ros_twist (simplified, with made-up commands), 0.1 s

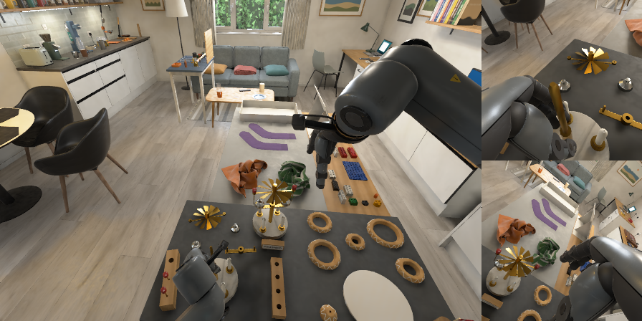R 538 -91 484, 0 0 -100, 100 0 0, 96, tips 17 -13 122, 29 106 123, 6 107 125, -18 107 121. L 442 160 120, 27 -38 -89, -50 -84 21, 24, tips 17 -26 123, 25 -67 124, 6 -67 124, -13 -40 66. Base. Camera 135 15 791, 78 14 -62, 17 -98 0

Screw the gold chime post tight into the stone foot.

right_twist: {linear: {x: 0.000, y: 0.000, z: 0.000}, angular: {x: 0.00, y: 0.00, z: 0.00}}
right_gripper: {position: 0.096}
right_thumb: {thumb_x: 0.000, thumb_y: 0.000, thumb_z: 0.000}
right_index: {index_x: 0.000, index_y: 0.000, index_z: 0.000}
right_middle: {middle_x: 0.000, middle_y: 0.000, middle_z: 0.000}
right_ring: {ring_x: 0.000, ring_y: 0.000, ring_z: 0.000}
left_twist: {linear: {x: -0.007, y: 0.000, z: -0.001}, angular: {x: 0.01, y: 0.00, z: 1.71}}
left_gripper: {position: 0.025}
left_thumb: {thumb_x: 0.000, thumb_y: 0.000, thumb_z: 0.000}
left_index: {index_x: 0.000, index_y: 0.000, index_z: 0.000}
left_middle: {middle_x: 0.000, middle_y: 0.000, middle_z: 0.000}
left_ring: {ring_x: 0.000, ring_y: 0.000, ring_z: 0.000}
cmd_vel: {linear: {x: 0.000, y: 0.000}, angular: {z: 0.00}}
